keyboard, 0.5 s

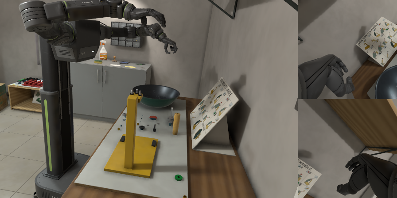R 36 28 931, 61 77 -18, 74 -64 -22, 50, tips 13 8 104, 18 70 106, 3 70 105, -10 71 102, -23 73 92. L 169 194 1496, 24 97 -10, -90 26 35, 7, tips 14 -26 90, 15 -54 92, 5 -37 62, -8 -34 55, -18 -32 50. Base. Camera 538, 3 33 94, 100 -8 0

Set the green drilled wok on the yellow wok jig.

R> a1 f1 s3 x1 L> r1 s2 B -3 15 -0.3
